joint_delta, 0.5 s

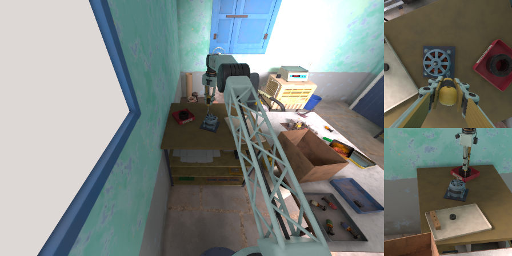R joints -4 69 32 0 78 33, 1121 74 224, 0 0 -100, 49 87 0, 29. Torso joints 199. Base. Camera 64 211 837, 75 1 -66, 1 -100 0

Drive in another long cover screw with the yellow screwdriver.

R500499503500498034471 B500500500
